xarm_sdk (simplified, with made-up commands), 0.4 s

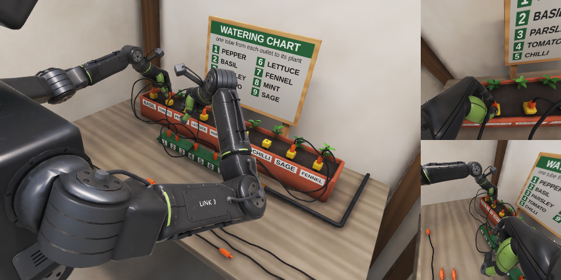R 514 28 229, -24 36 -90, 77 63 4, 26, tips 16 18 107, 16 76 108, 6 43 74, -10 40 66, -21 39 60. L 731 280 151, 10 -43 -90, -95 -31 4, 1, tips 15 -35 124, 16 -57 126, 6 -45 63, -10 -43 56, -22 -42 51. Base. Camera -79 -469 664, 70 45 -56, 58 -81 8
right.set_servo_cartesian([513.9, 27.7, 228.5, 177.2, -25.6, 130.5])
right.set_gripper_position(230)
right.move_thumb(16.4, 18.5, 106.8)
right.move_index(16.3, 75.6, 107.6)
right.move_middle(6.4, 43.2, 74.0)
right.move_ring(-10.0, 39.9, 65.9)
right.move_little(-21.2, 39.3, 59.7)
left.set_servo_cartesian([730.8, 280.5, 151.3, 177.3, -26.4, -70.9])
left.set_gripper_position(11)
left.move_thumb(14.7, -34.6, 124.3)
left.move_index(16.2, -56.5, 125.5)
left.move_middle(6.4, -45.1, 62.6)
left.move_ring(-10.2, -42.7, 55.5)
left.move_little(-22.0, -41.8, 50.5)
base.move(0.0, 0.0, 0.0)

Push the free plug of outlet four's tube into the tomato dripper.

right.set_servo_cartesian([513.9, 27.8, 228.6, 177.2, -25.6, 130.5])
right.set_gripper_position(231)
right.move_thumb(16.7, 17.5, 106.8)
right.move_middle(6.4, 43.2, 74.1)
right.move_little(-21.8, 39.1, 59.0)
left.set_servo_cartesian([727.5, 279.3, 132.7, 177.1, -26.1, -70.8])
left.set_gripper_position(0)
left.move_thumb(18.7, -64.5, 111.3)
left.move_index(22.2, -27.5, 110.5)
left.move_middle(6.4, -45.3, 63.1)
left.move_ring(-10.5, -42.2, 56.0)
left.move_little(-21.3, -40.9, 51.4)
